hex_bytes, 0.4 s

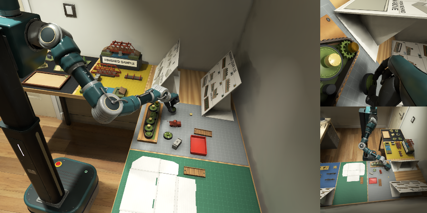R 144 796 959, 43 90 -6, 24 -5 97, 5, tips 17 31 106, 18 59 108, 7 44 65, -10 42 58, -22 41 53. Base. Camera 826, 5 63 77, 100 -9 0

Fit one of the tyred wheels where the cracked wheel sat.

7DA7D46E28787F5901F828008008008008008008007FD816800800800800800800800800800
